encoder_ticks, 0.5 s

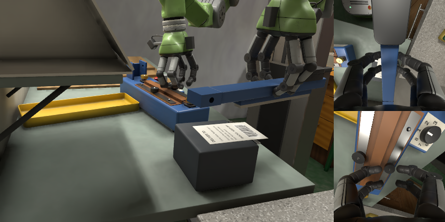R joints -31 12 40 55 140 134 -40, 487 99 75, -7 15 -99, -91 -41 0, 28, tips 18 -22 131, 18 22 130, -18 21 130, -18 -21 130. L joints 26 -7 80 40 119 150 2, 483 396 160, 0 0 -100, 1 100 0, 29, tips 19 22 146, 18 -23 146, -18 -23 146, -18 22 146. Torso joints 828. Base. Camera 926 731 292, -50 -79 -35, -85 52 5
1691,2189,2503,2676,3641,3578,1591,28,18,-22,131,18,22,130,-18,21,130,-18,-21,130,2347,1969,2963,2505,3397,3751,2069,29,19,22,146,18,-23,146,-18,-23,146,-18,22,146,828,0,0,2048

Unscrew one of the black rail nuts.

1666,2186,2402,2830,3594,3510,2425,28,18,-22,131,18,22,130,-18,21,130,-18,-21,130,2347,1968,2965,2504,3396,3752,2068,14,19,-10,130,18,24,116,-18,23,117,-18,-23,118,829,0,0,2048
